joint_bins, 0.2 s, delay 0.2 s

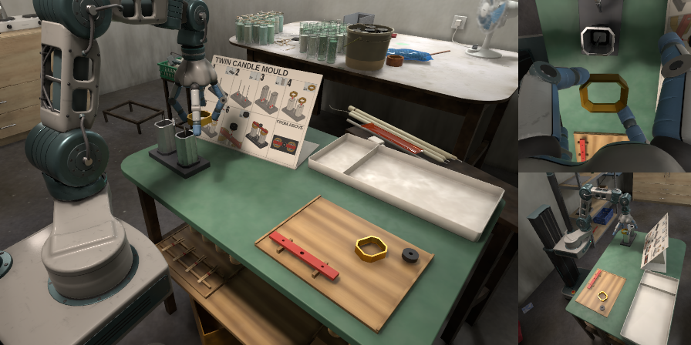R joints -60 58 12 95 1 73 51, 517 152 196, 0 -1 -100, 64 -77 0, 62, tips 0 -41 157, 98 0 155, 0 40 157, -105 0 153. Torso joints 595. Base. Camera -123 -501 602, 68 48 -55, 58 -82 0

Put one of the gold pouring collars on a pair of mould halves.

123 128 134 137 128 112 136 75 128 128 128 128 128 128 128 128 128 128 128 128 128 128 128 128
